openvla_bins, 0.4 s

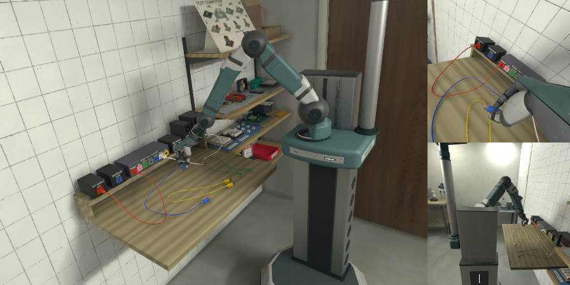R -132 102 1363, 4 98 20, -89 -5 45, 0, tips 15 36 125, 16 57 125, 7 44 68. Base. Camera 1589, -11 -91 -40

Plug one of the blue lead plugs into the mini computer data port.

129 147 141 103 158 174 1 128 128 128 128 128 128 128 128 128 128 128 128
